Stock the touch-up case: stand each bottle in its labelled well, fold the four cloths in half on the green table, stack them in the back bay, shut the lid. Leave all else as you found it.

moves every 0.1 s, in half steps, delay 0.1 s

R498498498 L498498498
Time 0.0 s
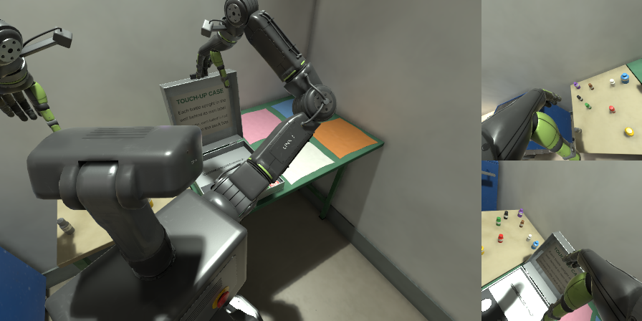C542 R477573428500600499422500563096t515488623i521606624m504606625r487607622l472604602e546573387 L388569363500600500578500438096t515512623i521394624m504394625r487393622l472396602e383547279

B500500497
L500500498 B499499490
B498498479
R502498498 L502498498 B497496469
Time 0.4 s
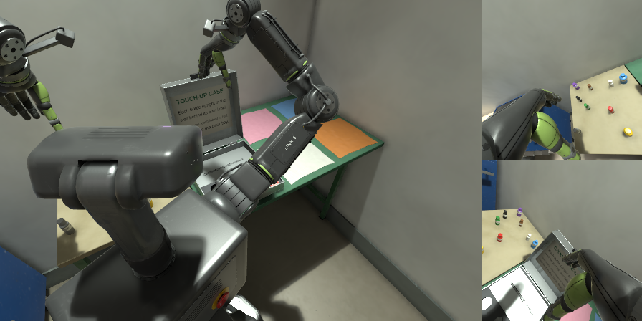C542 R480573428500600499424501564096t515488623i521606624m504606625r487607622l472604602e548573386 L390569364500600500577500436096t515512623i521394624m504394625r487393622l472396602e383547280

B495495459
B494494451
B494494443
B493494436
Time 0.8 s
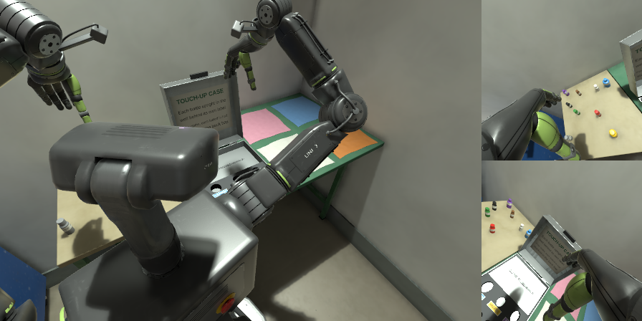C542 R502573425500600499433501574096t515488623i521606624m504606625r487607622l472604602e561574377 L404569375500600500568500427096t515512623i521394624m504394625r487393622l472396602e385547291

B493493431
B492492427
B492492423
B491492421
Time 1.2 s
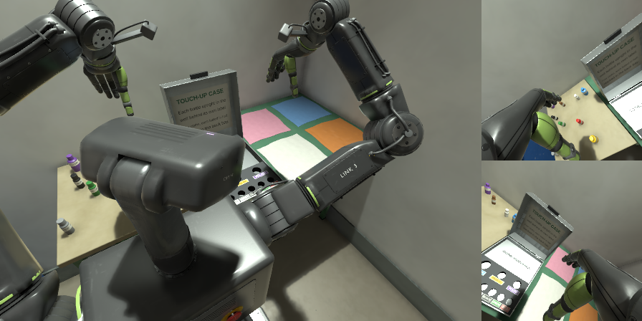C542 R534573415500600499450501587096t515488623i521606624m504606625r487607622l472604602e582573355 L428569387500600500550500414096t515512623i521394624m504394625r487393622l472396602e391547308

B491491422
B492491424
B492492426
B492493430
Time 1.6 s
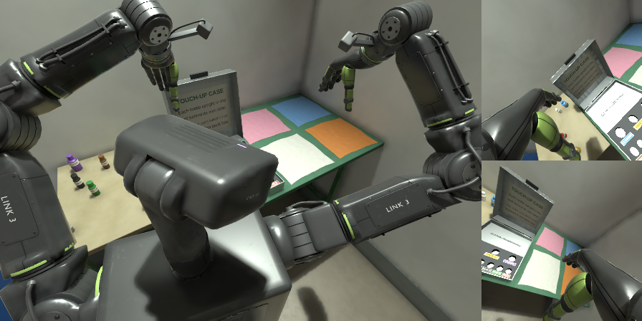C542 R568573396499600499472500596096t515488623i521606624m504606625r487607622l472604602e599573327 L457569393500600500528500404096t515512623i521394624m504394625r487393622l472396602e403547326

B493493435
B494494442
B495495449
B495496458
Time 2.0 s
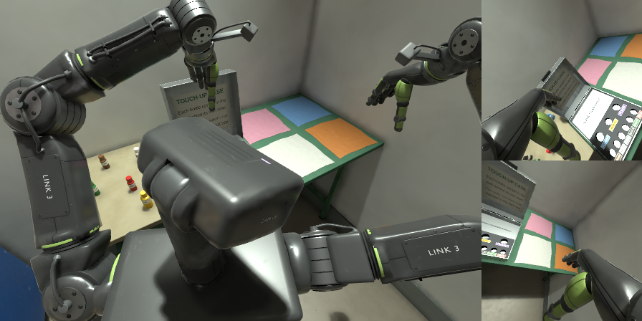C542 R590573375499600500491500600096t515488623i521606624m504606625r487607622l472604602e608573300 L481569393500600500510500400096t515512623i521394624m504394625r487393622l472396602e416547339

B496496467
B498497477
B499499488
hold
